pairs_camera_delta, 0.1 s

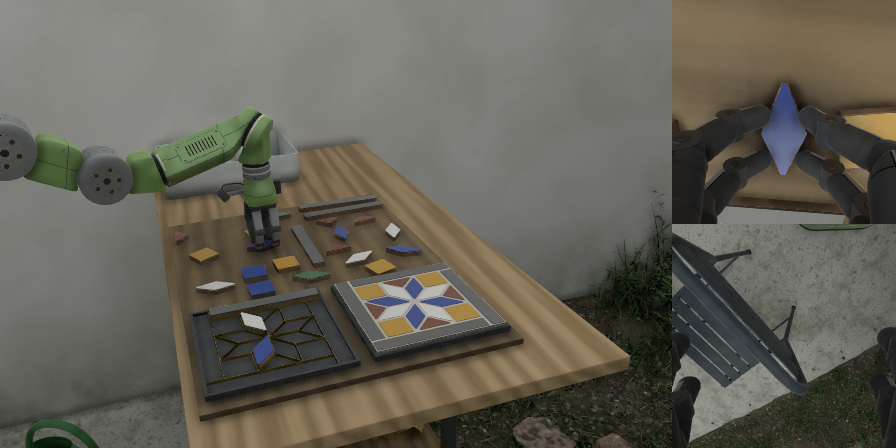R -461 291 609, 5 91 41, 35 -40 85, 126, tips 18 -74 147, 18 74 147, -18 74 147, -18 -74 147. L -161 34 1397, 5 91 41, -37 -36 85, 18, tips 18 17 147, 18 -17 147, -18 -17 147, -18 17 147. Base. Camera 630, -5 -91 -41

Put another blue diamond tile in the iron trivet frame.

R: position x=+0 y=+0 z=+0 rotation rx=+0.0 ry=+0.0 rz=-0.1 | L: position x=+0 y=+0 z=+0 grip=-6 thumb thumb_x=+0 thumb_y=-2 thumb_z=+0 index index_x=+0 index_y=+2 index_z=+0 middle middle_x=+0 middle_y=+5 middle_z=+0 ring ring_x=+0 ring_y=-5 ring_z=+0 | base forward=+0 left=+0 turn_left=+0.0
